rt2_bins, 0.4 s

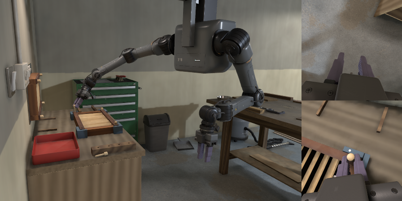R 508 -680 92, 62 21 -75, 31 -95 -1, 14. L 227 260 -8, 11 3 -99, -4 -100 -4, 35. Base. Camera 1013 906 458, -58 -79 -20, -81 59 2

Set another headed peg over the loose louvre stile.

0 128 128 115 128 128 128 255 128 128 128 128 128 128 161 128 128 128
